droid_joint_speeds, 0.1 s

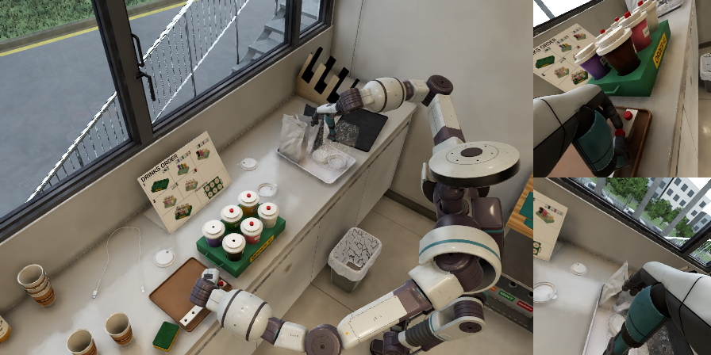R joints 148 82 -115 125 -116 92 -101, 583 -470 339, 0 -1 -100, 77 -64 0, 116, tips 21 -10 153, 30 126 155, 6 126 155. L joints 75 35 -47 59 91 -70 -62, 861 269 14, 2 -6 -100, -36 93 -6, 5, tips 24 -39 131, 27 -74 134, 9 -54 91. Torso joints 502. Base. Camera 431 1090 1579, 18 -68 -71, -96 -27 1

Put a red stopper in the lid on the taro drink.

[0.00, 0.01, 0.00, 0.01, 0.00, 0.00, 0.00, 0.02, 0.000, 0.000, 0.000, 0.000, 0.000, 0.000, 0.000, 0.000, 0.000, 0.03, 0.03, 0.01, 0.08, -0.01, -0.04, 0.08, 1.00, 0.002, -0.018, -0.003, 0.000, 0.000, 0.000, 0.000, -0.002, -0.017, 0.001, 0.000, 0.000, 0.00]
